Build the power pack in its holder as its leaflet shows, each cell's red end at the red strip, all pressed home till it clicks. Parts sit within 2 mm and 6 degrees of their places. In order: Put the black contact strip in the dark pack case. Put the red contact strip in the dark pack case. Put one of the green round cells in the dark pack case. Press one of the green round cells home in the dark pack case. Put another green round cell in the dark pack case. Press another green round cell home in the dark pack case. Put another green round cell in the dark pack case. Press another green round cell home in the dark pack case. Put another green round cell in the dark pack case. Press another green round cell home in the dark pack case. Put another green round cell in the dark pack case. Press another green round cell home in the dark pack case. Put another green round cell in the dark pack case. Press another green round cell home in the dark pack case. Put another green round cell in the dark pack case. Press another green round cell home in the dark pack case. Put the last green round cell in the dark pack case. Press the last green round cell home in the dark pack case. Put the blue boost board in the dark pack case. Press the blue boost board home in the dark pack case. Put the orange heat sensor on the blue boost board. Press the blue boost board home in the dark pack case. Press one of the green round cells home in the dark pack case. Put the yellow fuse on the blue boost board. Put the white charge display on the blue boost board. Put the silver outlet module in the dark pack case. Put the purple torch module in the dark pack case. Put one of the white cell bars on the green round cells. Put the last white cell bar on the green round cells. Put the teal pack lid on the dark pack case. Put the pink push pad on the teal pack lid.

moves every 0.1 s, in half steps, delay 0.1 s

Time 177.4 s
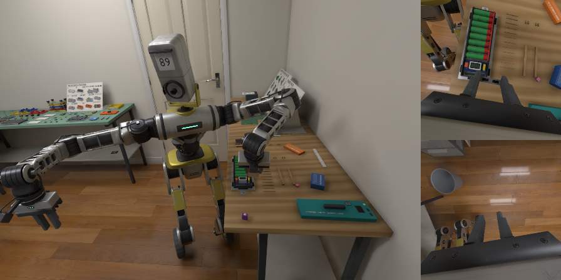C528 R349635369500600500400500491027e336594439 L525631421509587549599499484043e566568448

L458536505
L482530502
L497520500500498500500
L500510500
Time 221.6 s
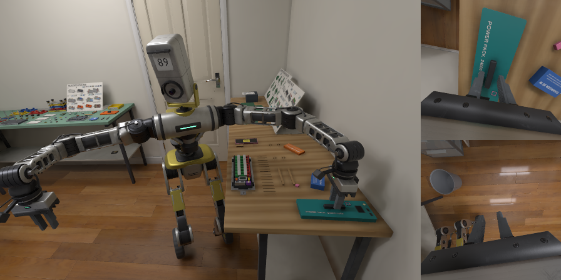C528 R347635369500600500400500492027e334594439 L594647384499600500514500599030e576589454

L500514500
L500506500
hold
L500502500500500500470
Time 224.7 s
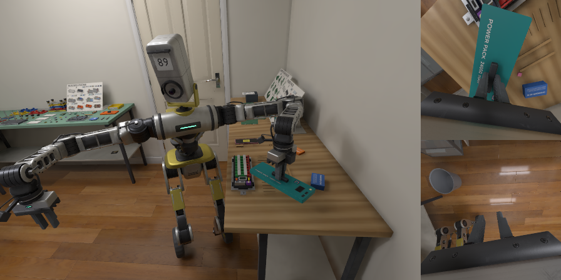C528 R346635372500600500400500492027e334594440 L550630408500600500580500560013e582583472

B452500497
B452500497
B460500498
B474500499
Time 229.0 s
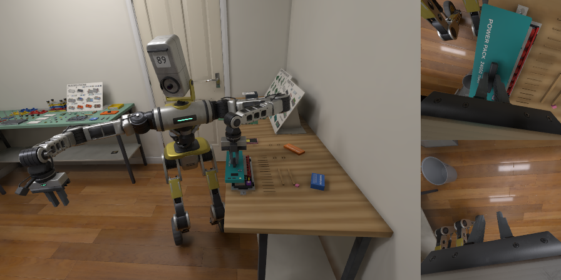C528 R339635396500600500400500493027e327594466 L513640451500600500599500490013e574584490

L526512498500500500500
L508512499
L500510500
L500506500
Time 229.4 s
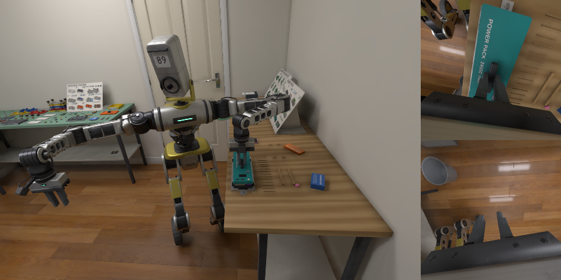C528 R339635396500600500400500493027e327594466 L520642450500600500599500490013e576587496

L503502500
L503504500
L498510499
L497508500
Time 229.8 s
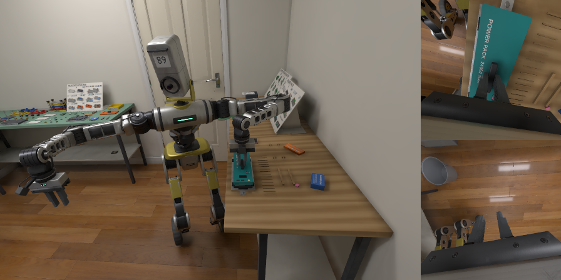C528 R339635396500600500400500493027e327594466 L521643450500600500599500490013e576587496

hold
hold
L500510500
L500518500
L500526500
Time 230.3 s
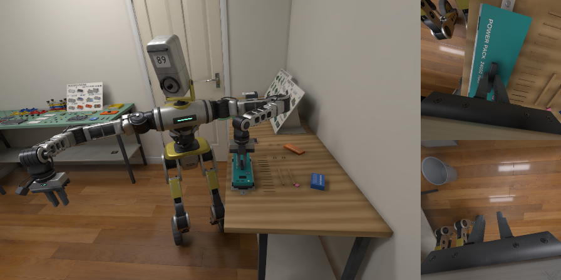C528 R339635396500600500400500493027e327594466 L520644450500600500599500490013e576587496

L500534500
L500534500
hold
hold
hold
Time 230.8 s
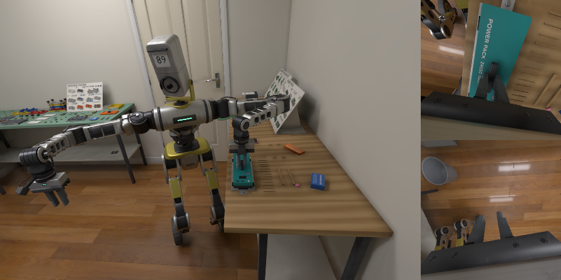C528 R339635397500600500400500493027e327594466 L520644450500600500599500490013e576588496

L500520500
L500506500
L500500500
L500496500
hold
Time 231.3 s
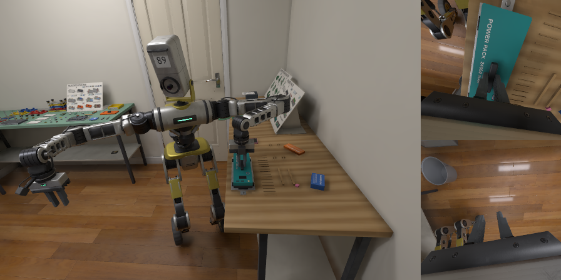C528 R339635396500600500400500493027e327595466 L520644450500600500599500490013e576588496

hold
L498496499502500501513
hold
hold
hold
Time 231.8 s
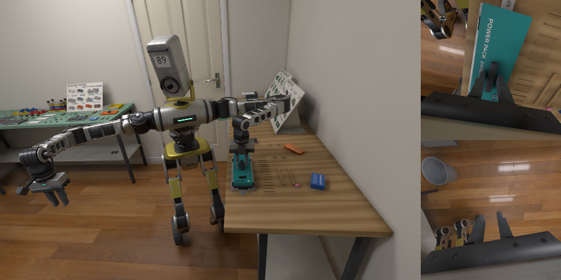C528 R339635396500600500400500493027e327595466 L520644450500600500599500490026e576588496

R500492500 L502488501e499488502
R500474500 L502466501
R500470500 L524454487500492500504
R500484500 L563458466500478500500
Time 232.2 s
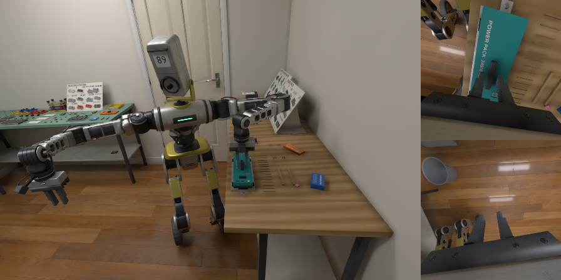C528 R339632396500600500400500493027e327594465 L520640450500600500599500490026e576585496

L593472448500464500500
L606488440500452500500
L611498439500446500500
L614502438500440497500
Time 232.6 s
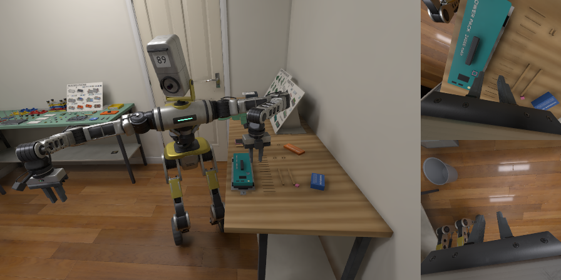C528 R339630396500600500400500493027e327594465 L538633441499600500599501514030e578585501

L614504438500440497500
L613502437500444497500e493494475
L601514444498454499500e491492471
L581534454498468499500e492506470
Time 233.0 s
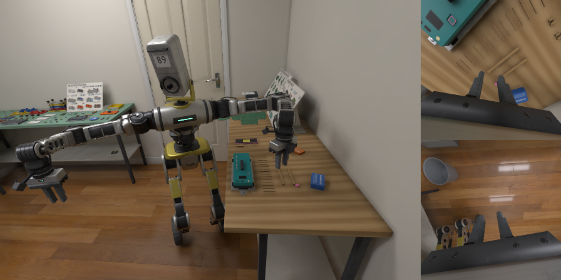C528 R339630396500600500400500493027e327594465 L562634428499600500584501554030e577586498

L555546470500482497500e494514477
L528542485500492497500
L506530495
L500516497
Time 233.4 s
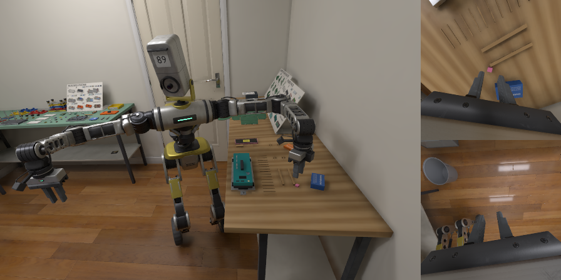C528 R339630396500600500400500493027e327594465 L575641421500600500574500567030e576587493

hold
L500504500
hold
hold
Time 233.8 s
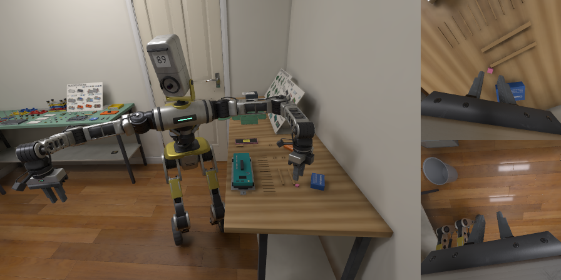C528 R339630396500600500400500493027e327594465 L575643421500600500574500567030e576588493

hold
hold
L503522500500502500500
L506544499500504500500
L506548499
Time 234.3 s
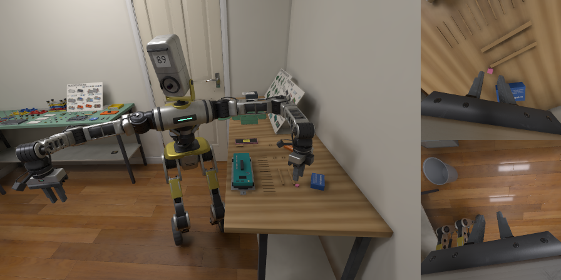C528 R339630396500600500400500493027e327594465 L575645421500600500574500567030e576589493

L502536497
L501522498
L500512500
hold
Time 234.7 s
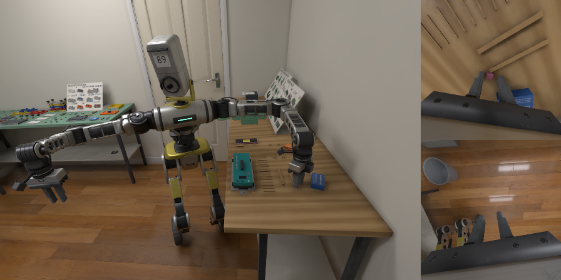C528 R339630396500600500400500493027e327594465 L576653420500600500575500566030e576591492

L500500500
L500500500500500500470
hold
hold
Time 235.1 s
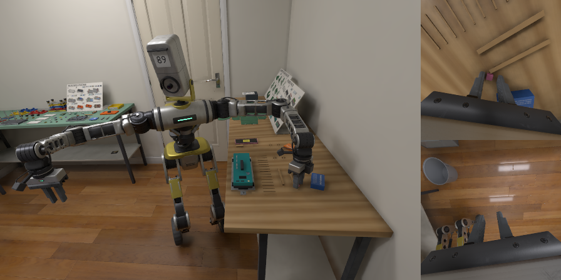C528 R339630396500600500400500493027e327594465 L576654420500600500575500566013e576591492

hold
hold
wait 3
L500478500
L497450500
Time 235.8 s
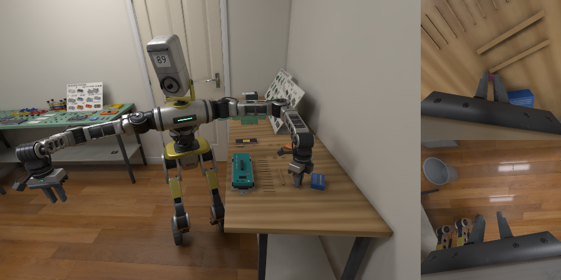C528 R339630396500600500400500493027e327594465 L576654420500600500575500566013e576591492

L481422506500498500500
L458412514500494500500
L428428523500476500500
L402456529502456501500e500478510
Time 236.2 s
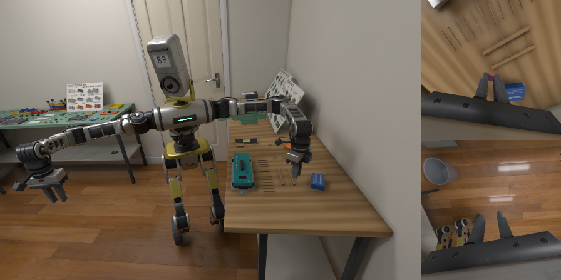C528 R339630396500600500400500493027e327594465 L571639422500600499574500568013e576587494

L388482534502444501500
L384496536502440501500
L383500538502440501500
L384502536502446501500
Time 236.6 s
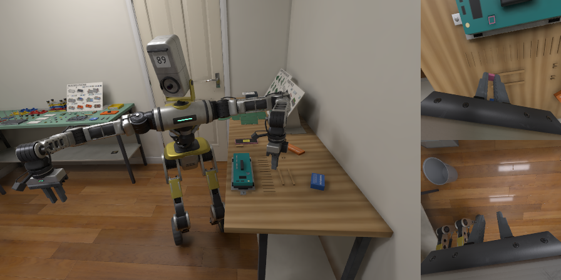C528 R339630396500600500400500493027e327595465 L549633428501600499544500590013e576584495

L398510531502458501500
L420518524500470503500
L452524515500484503500
L481524506
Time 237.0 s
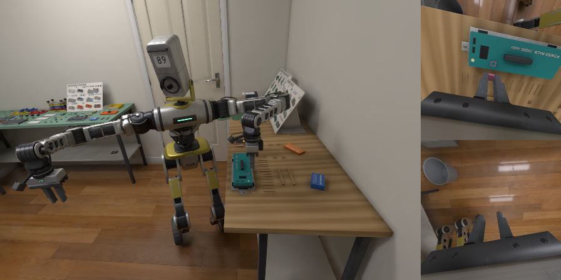C528 R339630396500600500400500493027e327595465 L527635435500600500513500599013e574583490

L494518501
L497510500500500500500
L500504500
hold
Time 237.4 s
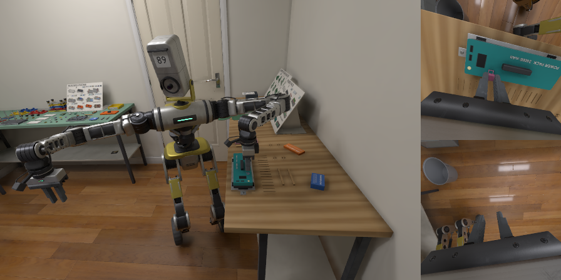C528 R339630396500600500400500493027e327595465 L525639436500600500510500599013e574584489

hold
hold
hold
L500518500e500498500
L501532498
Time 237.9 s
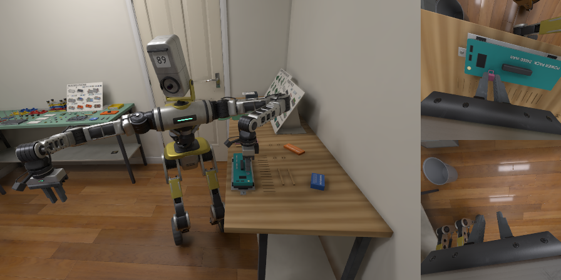C528 R339630396500600500400500493027e327595465 L525639436500600500510500599013e574584489

L501530498
L500520500
L500518500
L502522501
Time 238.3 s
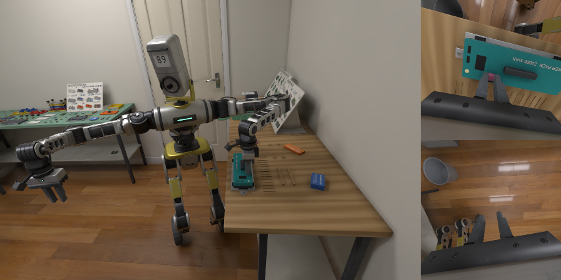C528 R339630396500600500400500493027e327594465 L525643436500600499510501599013e574585489

L502522501
hold
hold
L501512498
L501504498
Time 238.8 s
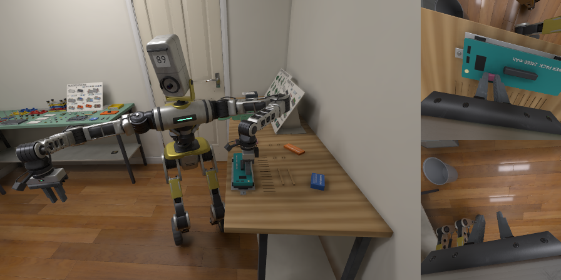C528 R339630396500600500400500493027e327594465 L525644436500600499510501599013e574585489

L501500498
L501496498
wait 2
L501496498500500500510
L501496498500500500509
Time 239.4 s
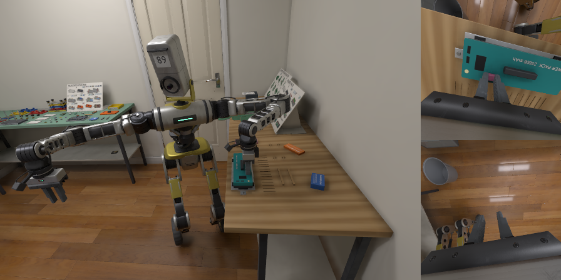C528 R339630396500600500400500493027e327594465 L525644436500600500510500599013e574585489

hold
hold
L499490502
L498470503
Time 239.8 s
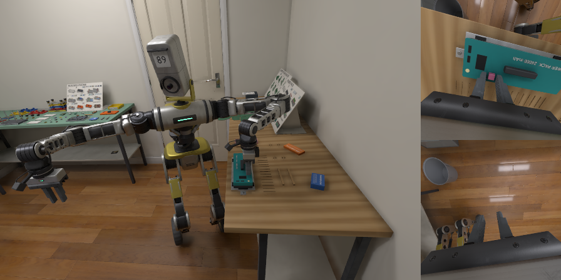C528 R339630396500600500400500493027e327594465 L525643435500600500510500599022e574585489

L488448514500500500518
L473428528
L461418541
L457416548
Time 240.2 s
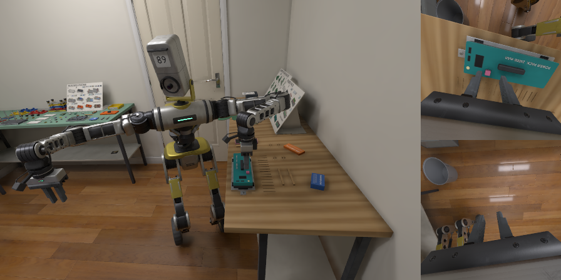C528 R339630396500600500400500493027e327594465 L522633438500600500510500599040e573581489

L460428543e490460500
L470448533
L481470521
L491488509
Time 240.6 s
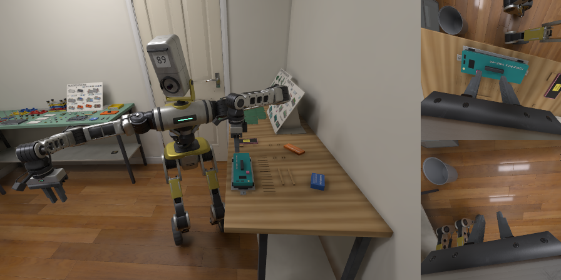C528 R339630396500600500400500493027e327595465 L514617447500600500510500599040e572573490

L499498502500500500500
hold
L500500500
hold
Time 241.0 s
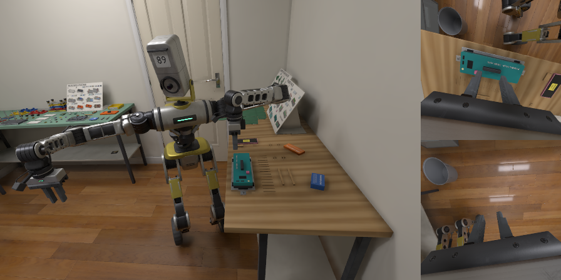C528 R339630396500600500400500493027e328595465 L513616448500600500510500599040e571573490

hold
hold
hold
hold
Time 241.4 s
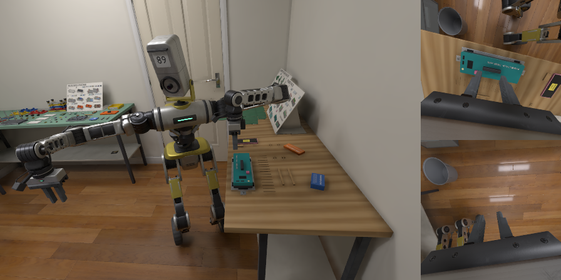C528 R339630396500600500400500493027e328595465 L513616448500600500510500599040e571573490

hold
hold
hold
hold
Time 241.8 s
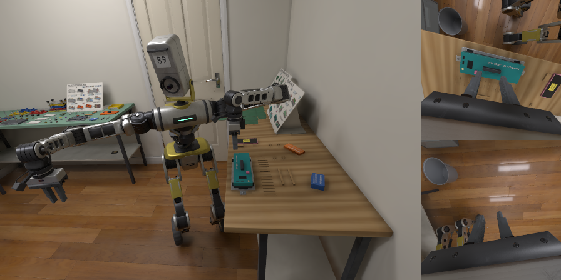C528 R339630396500600500400500493027e328595465 L513616448500600500510500599040e571573490

done
